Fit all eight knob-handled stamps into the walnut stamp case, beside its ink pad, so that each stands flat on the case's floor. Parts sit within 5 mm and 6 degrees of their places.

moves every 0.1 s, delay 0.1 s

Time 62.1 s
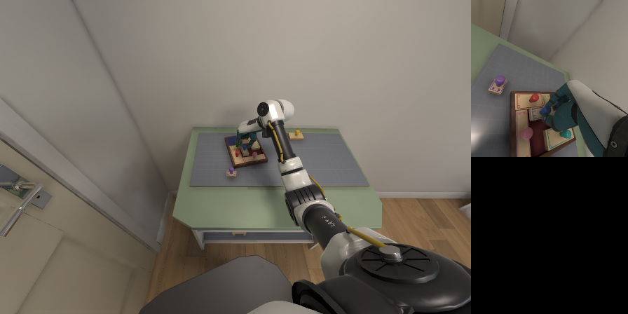C550 R514637382497600502407497536005t515533624i515561626m507545563r490542557l478541552e551613301

R500502498
R500502498
R499502499
R498502499
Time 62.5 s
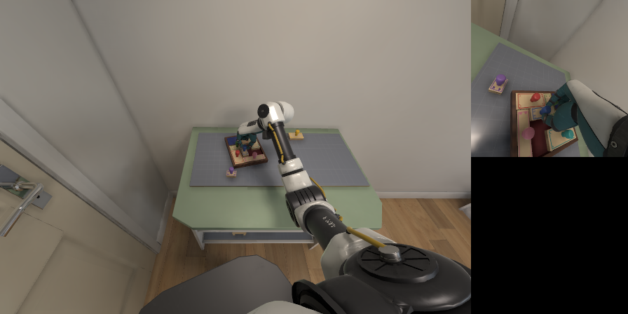C550 R514638382496600501407496536005t515533624i515561626m507545563r490542557l478541552e551613300

R498502498
R498503498
R499503498
hold
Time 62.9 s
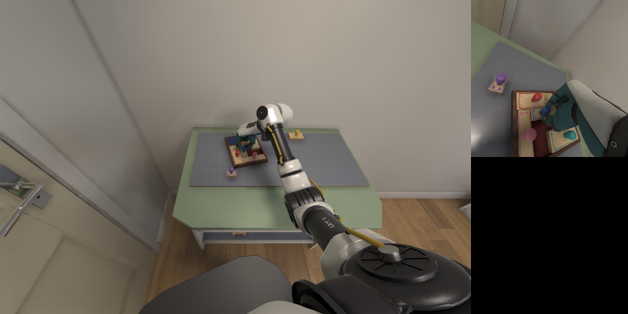C550 R514640382496600501407496536005t515533624i515561626m507545563r490542557l478541552e551614300

R499500499
R499499499
hold
hold
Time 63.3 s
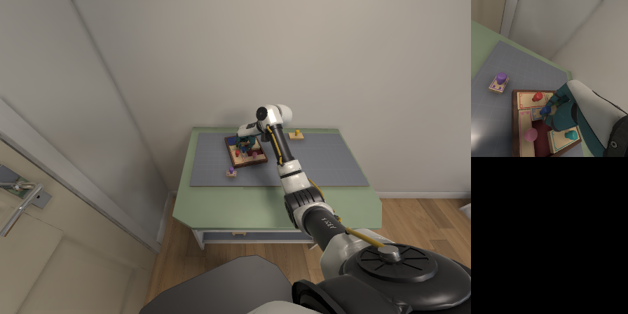C550 R514641382496600501407496536005t515533624i515561626m507545563r490542557l478541552e551614300

Rt501504499i501496499
Rt501500500i500499500
R500497499t500498500i500502500
R500495499t500496500i500504500
R499492498t500490500i500510500m500500502r500500502l500499502
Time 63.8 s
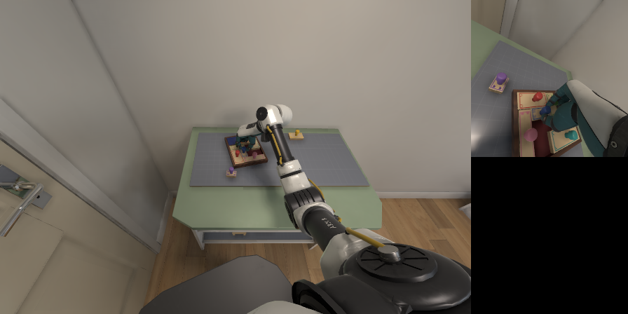C550 R514640382496600501407496536008t515531624i515563626m507545563r490542557l478541552e551614300

R498488496m500499505r500500504l500499504
R495480491500497499500t500494500i499506500m500500505r500499503l500499503
R491474483500494499500m500500506r501497504l501498503
R484477469500492499500i500499500m500500506r501498504l501498503
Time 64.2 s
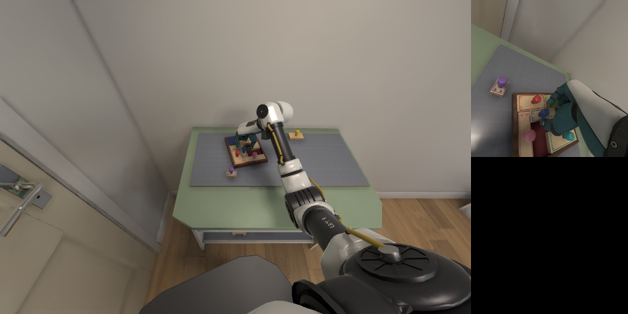C550 R512634380497600502406496533021t515522624i515572626m507544568r490541560l478540555e550613300

R479485457499491498500m500499504
R477494455499490498500m500499503r500500502
R479501459499491499500r500500502l500500502
R484508468499493499500
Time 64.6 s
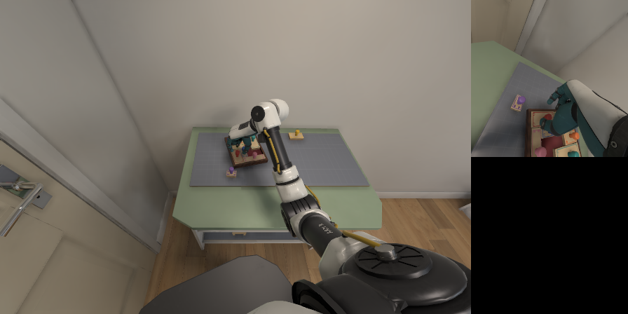C550 R504630363499600501402499520020t515522624i515571626m507543573r491540564l479538558e546620292

R488511477499495499500
R493511487r499501501l500501501
R497509493
R499505497
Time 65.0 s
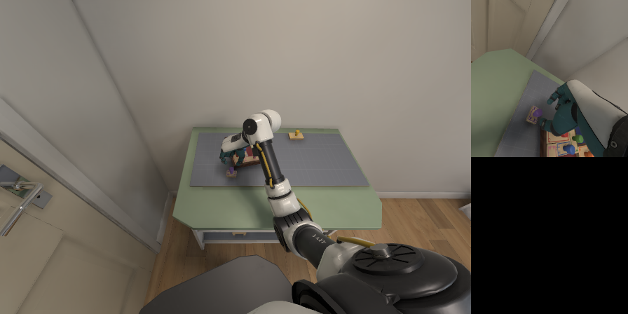C550 R500635355500600500401500514020t515522624i515571626m507543574r490540566l478539559e543624287

hold
hold
hold
R499502499t500505500i500493500
R499506499
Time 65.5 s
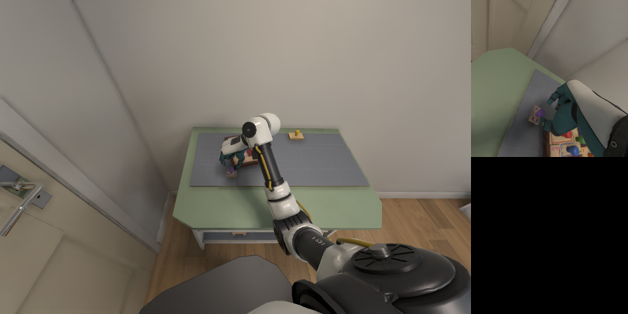C550 R500636354500600500401500514020t515522624i515571626m507543574r490540566l478539560e543624286

R500510499t500505500i500493500
R500512499t500505500i500493500
R500510498t500504500i500493500
R499506498t500504500i501493500
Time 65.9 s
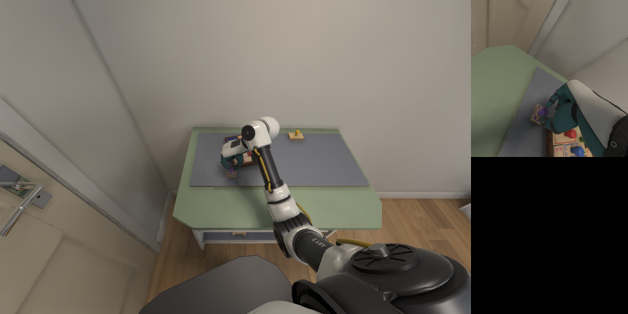C550 R500641354500600500401500514009t515529624i515562626m507543574r490540566l478539560e543625284

Rt500504500
Rt500503499i501494498
Rt501508497i502490496m500500497r500500497l501500497
hold
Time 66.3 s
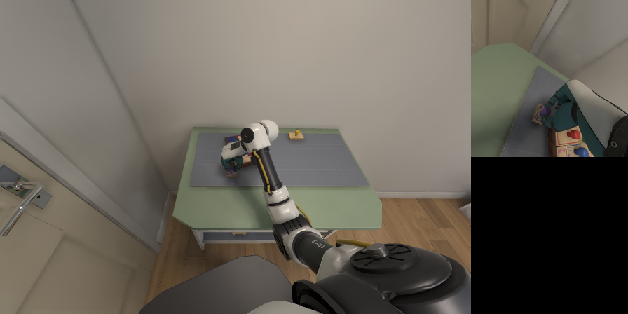C550 R500642354500600500401500514007t515530625i516559626m507543574r490540566l478539560e543625284

R500498499t501510498i501490497m500500497
R500492500m500500497r500500497l501501497
R500485500501501500500m500500497
R501476502501505500500
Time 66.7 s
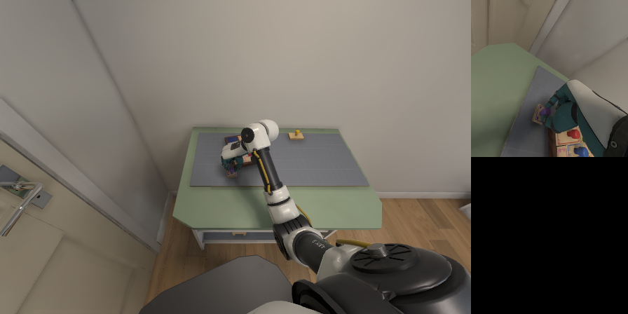C550 R500640355500600500401500515006t515530625i516558626m507543570r490540562l479540556e543625285

R502470504500511500500m500500497r500501497l500500498
R504468509500517500500
R507468514500522500500
R510472521500524500500m500500497r500501498l500501498
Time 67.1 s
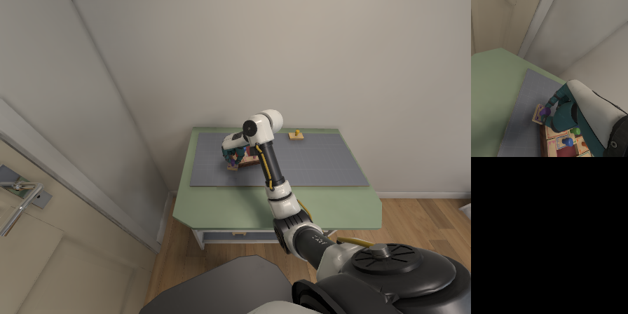C550 R502629358500600500406500534006t515530625i516558626m507544567r490541559l479540554e543623289

R513478527500525500500
R515486530500526499500
R516491533500526499500m500501499r500501499
R516495533501525500500
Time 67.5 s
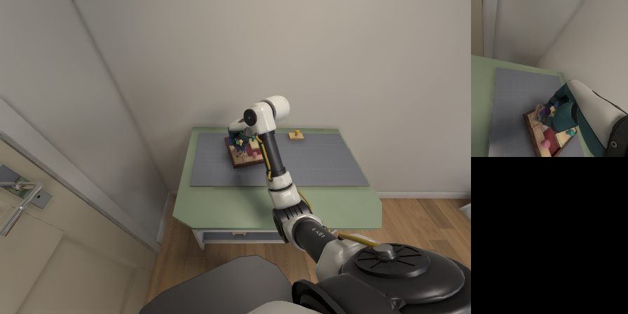C550 R508621370500600500425500566006t515530625i516558626m507544564r490542557l478541552e542619295

R517498534501526500500
R516502533501526499500
R514506530501525499500
R511513523501522499500
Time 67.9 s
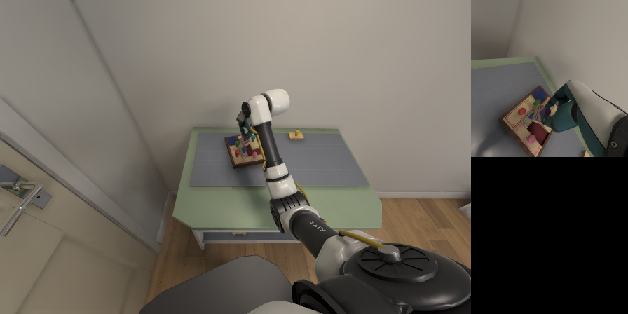C550 R515621385500600500455500589007t515530625i516558626m507545564r490542557l478541552e539615299

R508519516501519499500
R504523509500514499500
R502524504500509500500
R501519501501505500500
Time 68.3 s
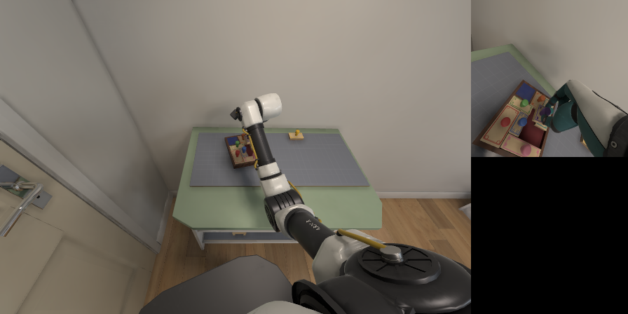C550 R518630392500600500479500598007t515530625i516558626m507545564r490542557l478541552e536616297

R500513499
R499506499
hold
hold
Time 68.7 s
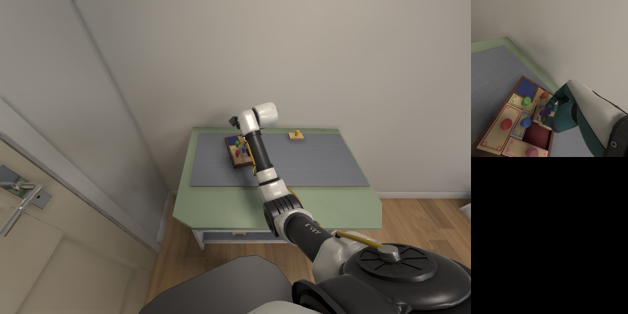C550 R519635392500600500482500598007t515530625i516558626m507545564r490542557l478541552e536618296

hold
R500498499500501500500
R500499499500502500500
R499499499499502500500
R499499499499502499500
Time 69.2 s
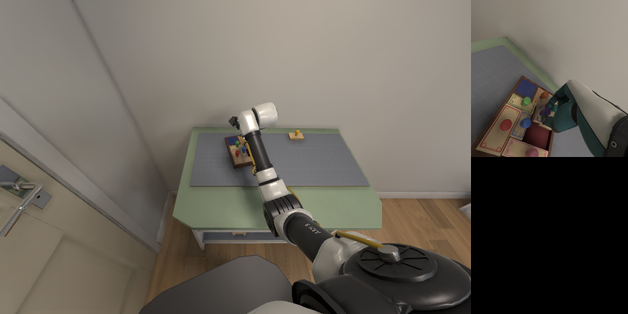C550 R519636392500600500484500599007t515530625i516558626m507545564r490542557l478541552e536617296

hold
R499499499500501500500
hold
hold
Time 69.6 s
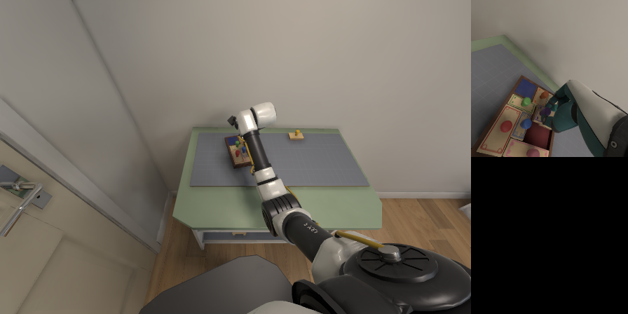C550 R519636392501600499486501599007t515530625i516558626m507545564r490542557l478541552e535617296

R500498499
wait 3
R500499499500501500500
R500500499
R500501499t502510497i501491497
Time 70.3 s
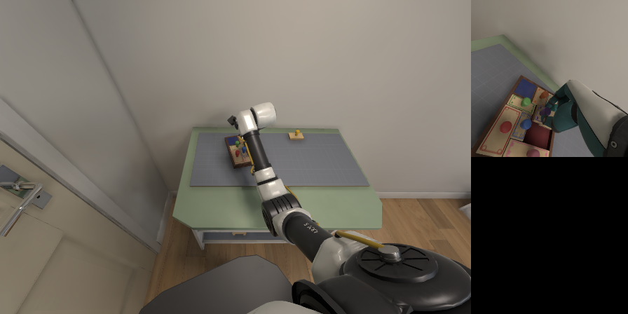C550 R519636393501600499487501599007t515530625i516558626m507545564r490542557l478541552e535617296

R500501499
R500501499
R499502499
R499502499
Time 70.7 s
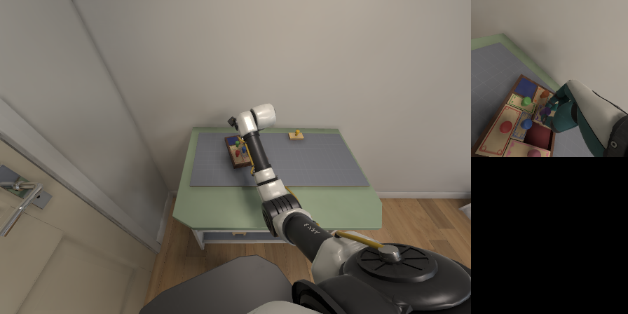C550 R519638393501600499487501599007t515530624i516558626m507545564r490542557l478541552e535618296

R499502499
R499502500
R499503500
R500502499
